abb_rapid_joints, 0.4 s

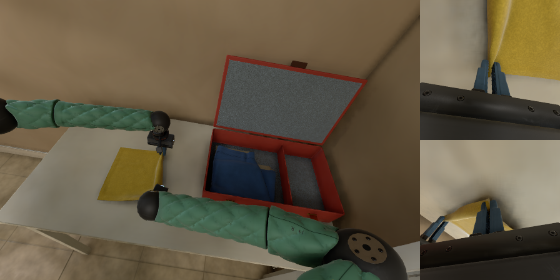R joints 102 43 -124 132 -134 55 18, 622 -95 34, 43 22 -88, -90 9 -42, 3. L joints 84 23 -95 87 84 -82 -105, 837 -11 30, 0 0 -100, -18 98 0, 8. Torso joints 605. Base. Camera 357 -304 799, 64 10 -76, 30 -95 12
T_ROB_R: MoveAbsJ [101.9,42.9,-124.3,132.5,-133.6,55.2,18.0], vmax, fine, tool0;
T_ROB_R: g_MoveTo 2.9;
T_ROB_L: MoveAbsJ [83.9,23.0,-95.0,86.7,84.3,-82.2,-105.1], vmax, fine, tool0;
T_ROB_L: g_MoveTo 8.4;
Set_torso [605.3];
Set_base [0.0,0.0,0.0];

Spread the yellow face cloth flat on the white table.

T_ROB_R: MoveAbsJ [101.8,44.7,-125.3,132.0,-134.3,53.9,16.4], vmax, fine, tool0;
T_ROB_R: g_MoveTo 0.0;
T_ROB_L: MoveAbsJ [83.4,21.0,-95.0,84.7,83.9,-81.8,-105.1], vmax, fine, tool0;
T_ROB_L: g_MoveTo 5.2;
